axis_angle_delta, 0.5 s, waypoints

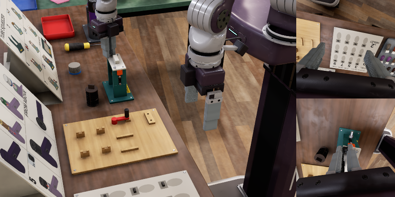R 449 -213 126, 0 0 -100, -94 -35 0, 13. L 356 332 250, 0 0 -100, 0 100 0, 94. Base. Camera 664 967 767, -23 -79 -57, -96 29 0

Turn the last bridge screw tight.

right position: -0.1 0.1 0.0; rotation: -0.01 0.00 1.00 49.9; gripper: 0.0
left position: 0.0 0.0 0.0
base: 0.0 0.0 0.0
